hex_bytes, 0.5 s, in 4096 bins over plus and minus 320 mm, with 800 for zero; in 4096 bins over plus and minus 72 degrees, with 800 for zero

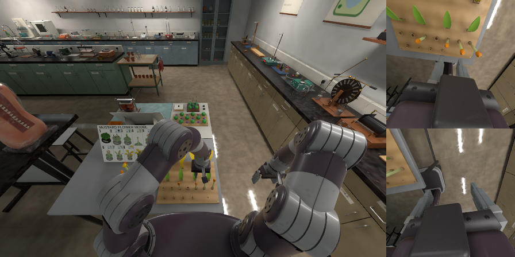R 373 675 293, 0 100 0, 100 0 0, 94. L 37 694 333, -2 100 0, 100 2 -5, 33. Base. Camera 903, 0 70 71, 100 0 0

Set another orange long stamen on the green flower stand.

8008008008008008000008068C491F7FD7F97C0A76800800800
